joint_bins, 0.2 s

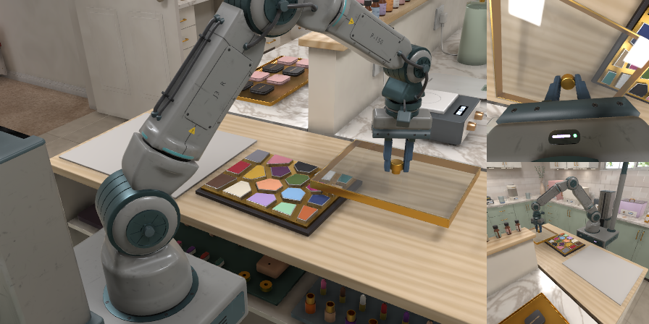R joints 29 33 3 90 -2 56 -51, 556 -251 81, 1 0 -100, -43 90 0, 27. Torso joints 478. Camera -381 -544 609, 71 53 -47, 57 -82 -5

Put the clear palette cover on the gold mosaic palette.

116 111 129 157 128 116 144 40 128
